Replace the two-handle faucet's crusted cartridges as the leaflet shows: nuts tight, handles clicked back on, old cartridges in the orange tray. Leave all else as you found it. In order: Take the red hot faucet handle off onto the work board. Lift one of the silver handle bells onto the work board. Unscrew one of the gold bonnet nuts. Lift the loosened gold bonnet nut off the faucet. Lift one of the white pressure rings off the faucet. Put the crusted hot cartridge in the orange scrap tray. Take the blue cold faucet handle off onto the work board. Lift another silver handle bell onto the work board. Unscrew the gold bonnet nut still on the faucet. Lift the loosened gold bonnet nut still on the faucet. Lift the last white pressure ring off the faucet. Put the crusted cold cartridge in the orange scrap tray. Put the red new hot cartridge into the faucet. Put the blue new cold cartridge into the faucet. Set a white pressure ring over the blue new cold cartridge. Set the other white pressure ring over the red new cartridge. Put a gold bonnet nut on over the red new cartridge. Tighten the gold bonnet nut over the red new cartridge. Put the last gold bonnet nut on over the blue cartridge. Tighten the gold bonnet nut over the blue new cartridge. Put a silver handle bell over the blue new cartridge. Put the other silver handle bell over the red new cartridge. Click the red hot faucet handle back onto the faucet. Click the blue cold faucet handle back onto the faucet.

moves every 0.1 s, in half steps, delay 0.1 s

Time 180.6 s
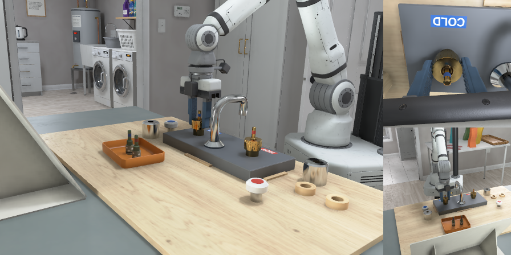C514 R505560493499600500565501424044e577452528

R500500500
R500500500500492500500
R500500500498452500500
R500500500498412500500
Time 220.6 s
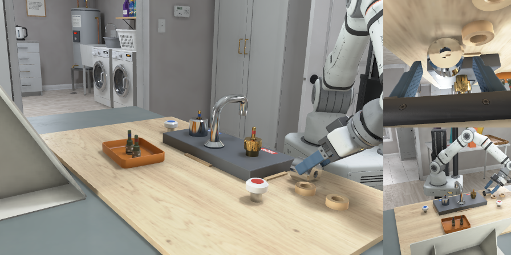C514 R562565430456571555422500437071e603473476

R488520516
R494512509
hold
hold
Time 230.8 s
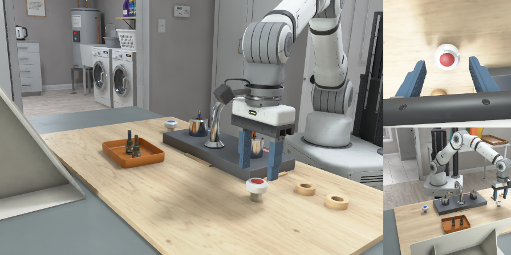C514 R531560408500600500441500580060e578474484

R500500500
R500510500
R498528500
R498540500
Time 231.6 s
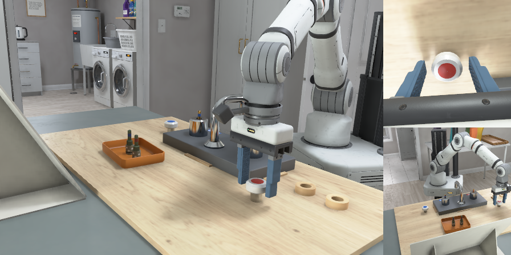C514 R531568408500600500440500580060e577476483

hold
R500500500500502500460
R500500500500502500460
R502500500500500500460
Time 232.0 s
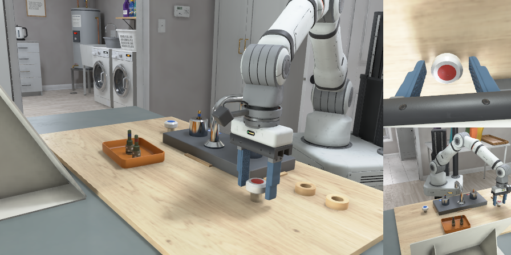C514 R531569408500600500441500581060e576477482

hold
R500498500500500500460
R500498500500500500460
R500500500500500500490
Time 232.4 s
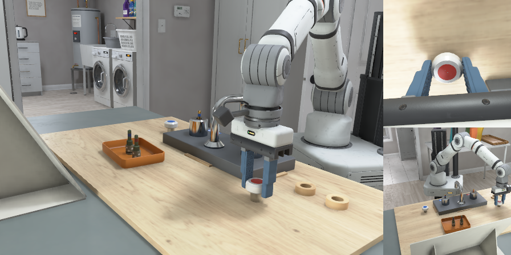C514 R531569408500600500441500581041e577476482

R500500500500500500490
R500500500500500500490
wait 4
R500472508
R501444521
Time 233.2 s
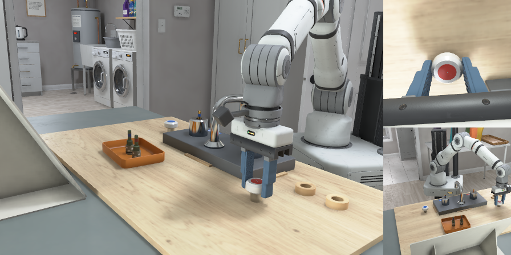C514 R531569409500600500441500581041e577476482

R505428547
R508428570
R509432584500500500500
R509438591
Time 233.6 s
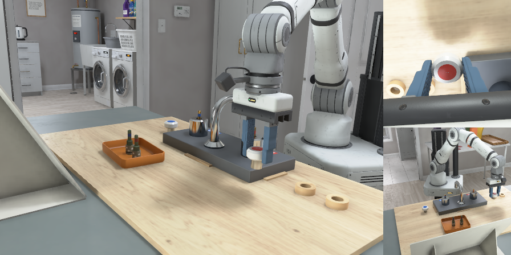C514 R532554420500600500441500581041e580467492

R509444593
R508448594
R510456595
R510468589
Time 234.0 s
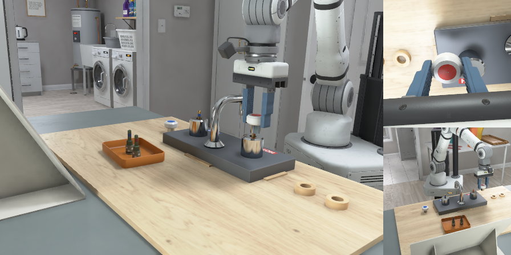C514 R534542440500600499441500581041e587455508

R507490565
R503510540
R500514516
R501506506
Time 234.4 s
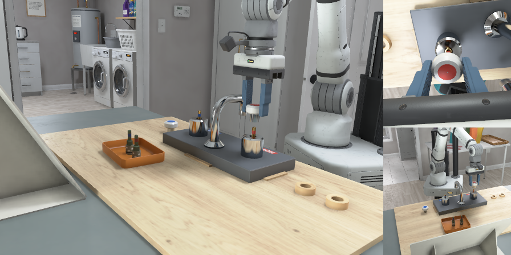C514 R535541451500600500441500581041e592450518

hold
hold
R500514498
R500530498
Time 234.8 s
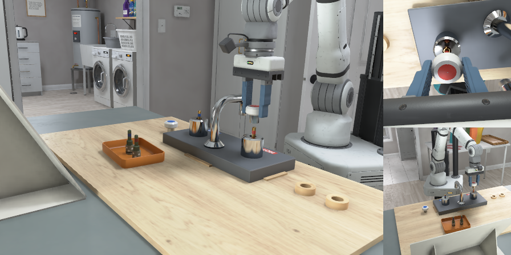C514 R535542452500600500441500581041e592450519

R500536500
R500532500
R500528500
R500522500
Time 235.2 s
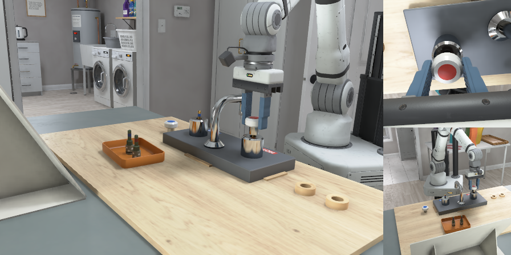C514 R535548452500600500441500581041e590451517

hold
hold
R498510500
R498504500
R498498500
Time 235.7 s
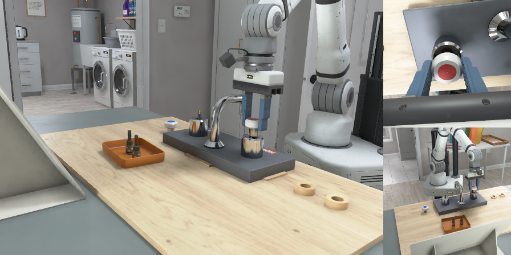C514 R535549452499600500441500581041e590451516

R498494500
hold
hold
R498494500500500500519
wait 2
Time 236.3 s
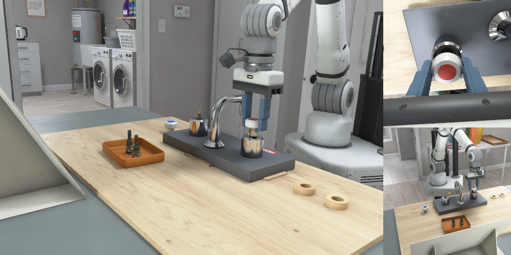C514 R535549452500600500441500581041e590451517

hold
hold
hold
R500484500
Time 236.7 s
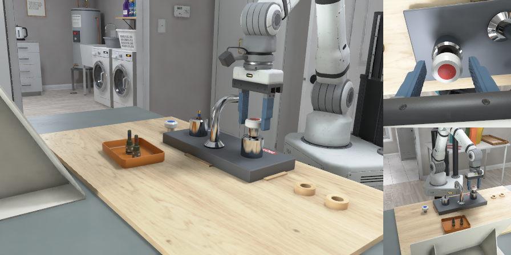C514 R535548452500600500441500581060e590451517

R500452502
R490426514
R476412533
R460422554
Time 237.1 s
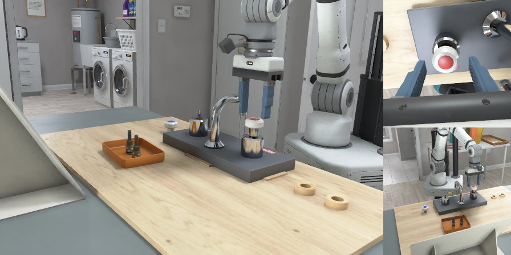C514 R534540453499600500441500581060e592449520

R448444572
R439472582
R434492587
R432508589
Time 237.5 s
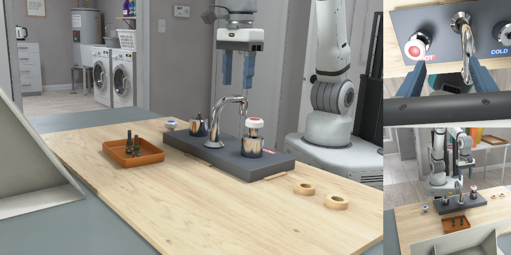C514 R524527467500600500441500581060e593448527

R432518589500500500500
R434528587
R436532588
R437536586
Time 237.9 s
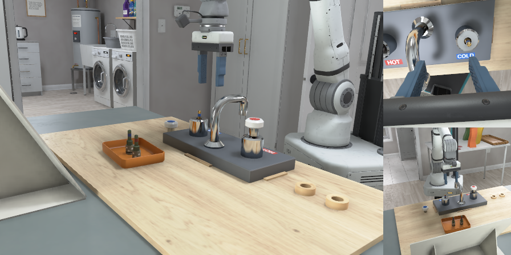C514 R509530487500600499441501581060e588448531

R437538584
R437544582
R440550580
R443562575
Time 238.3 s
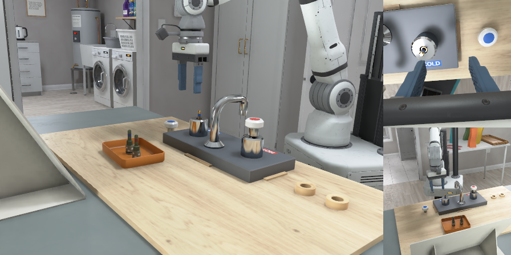C514 R498537503500600499441501581060e580450534

R449572566
R461574550
R477568529
R491550512
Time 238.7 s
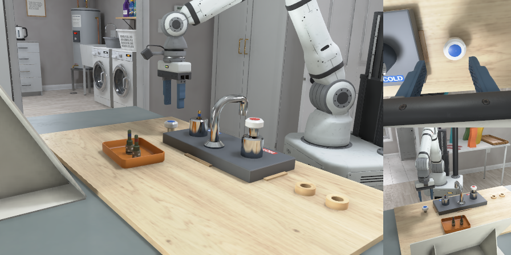C514 R485553519500600500441501581060e568455536

R499524504
hold
hold
hold
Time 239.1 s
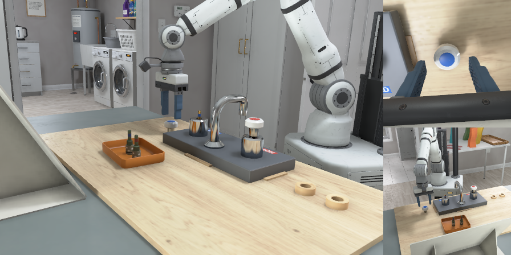C514 R484560521500600500441500581060e565457536

R498518500
R498536500
R498544500
R500536500
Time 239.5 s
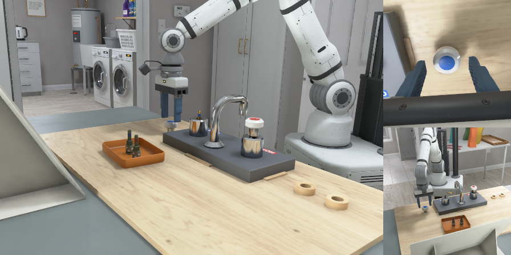C514 R484564521500600500441500581060e564458536

R502520500
hold
hold
R500500500500500500460
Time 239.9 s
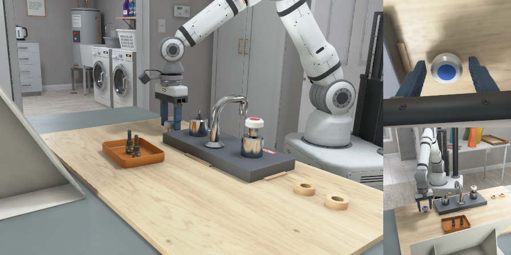C514 R484569521500600500441500581060e561459536

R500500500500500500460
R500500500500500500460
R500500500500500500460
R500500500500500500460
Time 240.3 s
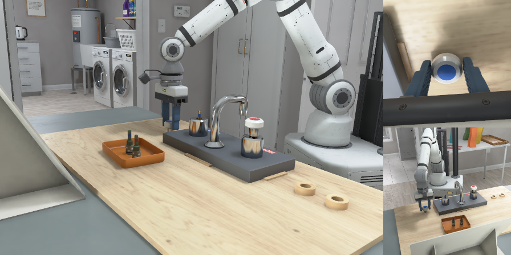C514 R484569521500600500441500581041e561459536

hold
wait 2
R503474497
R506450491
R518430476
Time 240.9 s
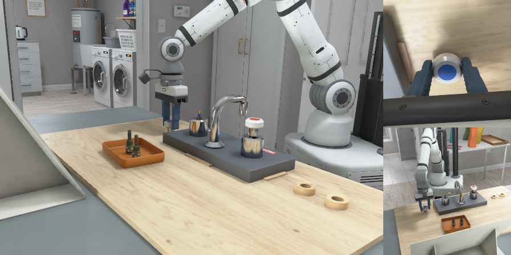C514 R484567520500600500441500581040e562459536

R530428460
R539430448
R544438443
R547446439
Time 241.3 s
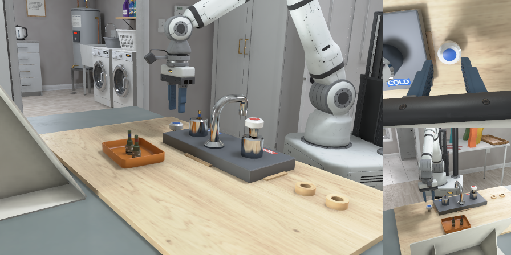C514 R490552513499600500441499581035e572454534

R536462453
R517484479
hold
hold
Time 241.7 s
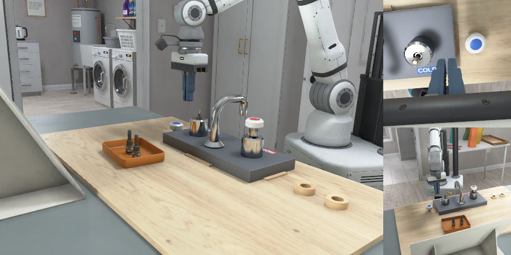C514 R497544503499600500441499581000e579451533

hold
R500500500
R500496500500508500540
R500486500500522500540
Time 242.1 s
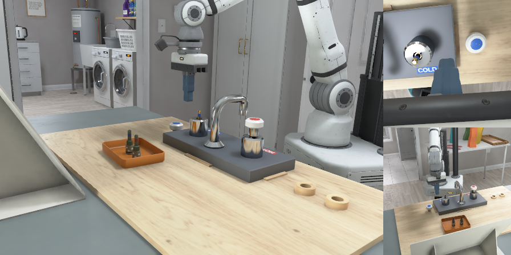C514 R497544504500600500441500581000e579451533

R497484505500534500540
R491496512500538500540
R488512518500540500540
R482526523500540500540
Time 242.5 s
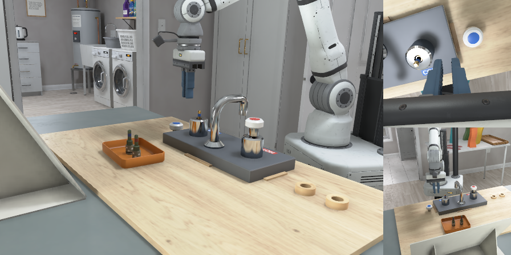C514 R496542505500600500460500591017e579451533

R479534528500538500534
R476544531500538500500
R476548531502538500500
R479546528502538500500
